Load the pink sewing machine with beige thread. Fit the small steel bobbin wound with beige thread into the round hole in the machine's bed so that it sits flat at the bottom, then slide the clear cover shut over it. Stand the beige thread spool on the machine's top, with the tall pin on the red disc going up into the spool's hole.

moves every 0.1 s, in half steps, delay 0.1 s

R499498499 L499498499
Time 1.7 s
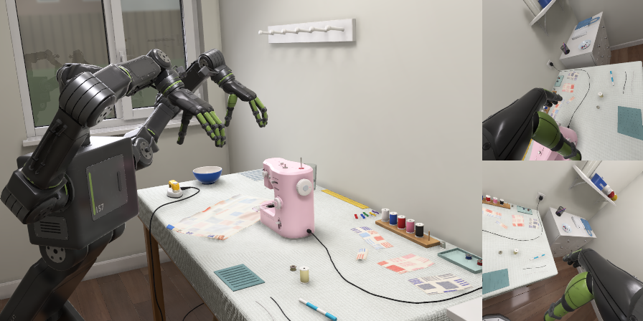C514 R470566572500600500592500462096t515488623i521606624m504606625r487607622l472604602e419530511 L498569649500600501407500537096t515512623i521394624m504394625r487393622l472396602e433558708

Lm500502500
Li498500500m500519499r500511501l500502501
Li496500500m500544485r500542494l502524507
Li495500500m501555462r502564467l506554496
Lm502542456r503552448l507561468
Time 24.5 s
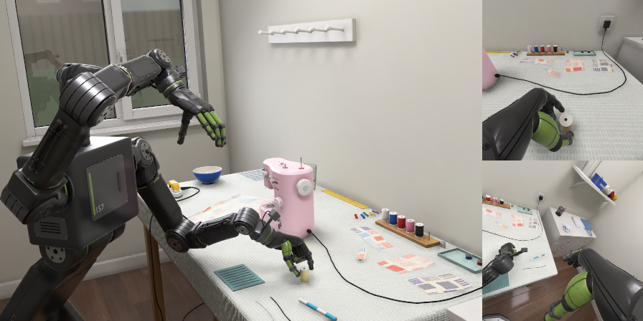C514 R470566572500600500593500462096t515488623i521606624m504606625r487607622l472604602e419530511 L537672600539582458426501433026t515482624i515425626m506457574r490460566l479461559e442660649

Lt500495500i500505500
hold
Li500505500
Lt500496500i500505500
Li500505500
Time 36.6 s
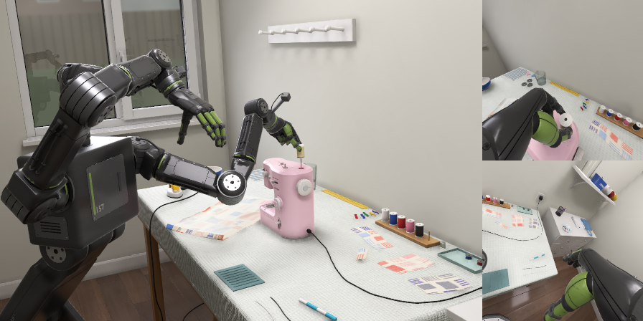C514 R470566572500600500593500462096t515488623i521606624m504606625r487607622l472604602e419530511 L546600692556582486476500403013t515473624i515437625m506454562r490457556l478458551e485615629

L499504499
L497498500t500486496i502511497
L499496499500500500500
L499498499
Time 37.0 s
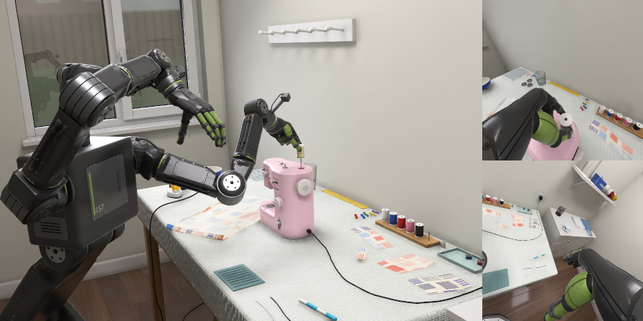C514 R470566572500600500593500462096t515488623i521606624m504606625r487607622l472604602e419530511 L546600692556582486476499403013t516473624i516437625m506454562r490457556l478458551e485616629

hold
hold
hold
hold
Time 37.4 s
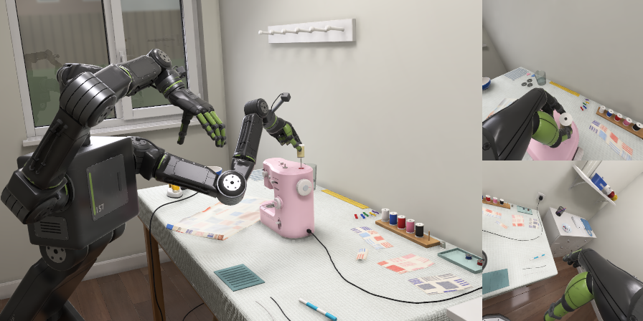C514 R470566572500600500593500462096t515488623i521606624m504606625r487607622l472604602e419530511 L546600692556582486476500403012t515473624i516436626m506454562r490457556l478458551e485616629

hold
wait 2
L497494497
hold
L499494496
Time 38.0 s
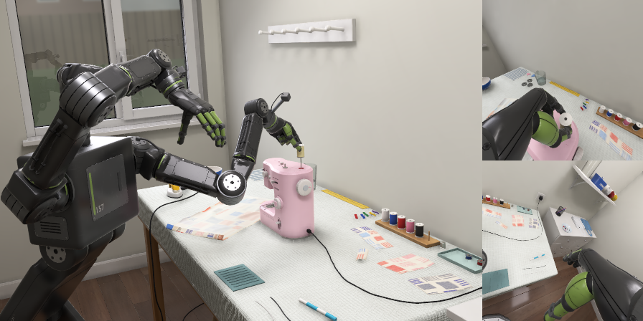C514 R470566572500600500593500462096t515488623i521606624m504606625r487607622l472604602e419530511 L546600692556582486476500403012t515472624i516436626m506454562r490457556l478458551e485615629

L497496494
L497498494
L497500497
L497500500
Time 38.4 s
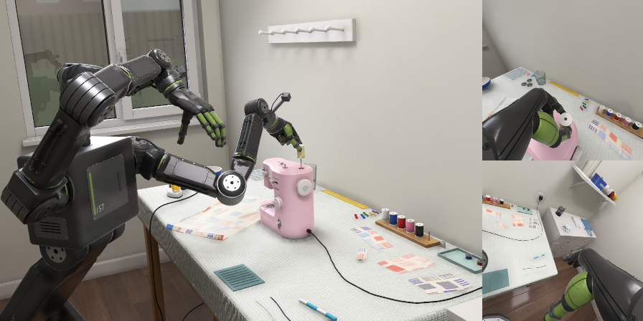C514 R470566572500600500593500462096t515488623i521606624m504606625r487607622l472604602e419530511 L546600691556582486476500403012t514472624i516436626m506454562r490457556l478458551e485616628

L497500500
L497502500
L497504500
L497496500
L499496499t502487497
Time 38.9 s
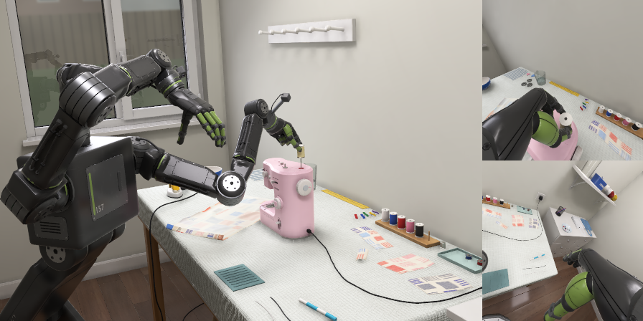C514 R470566572500600500592500462096t515488623i521606624m504606625r487607622l472604602e419530511 L546600691556582486476500403012t515472624i516436626m506454562r490457556l478458551e485616628

L499498499
hold
hold
hold
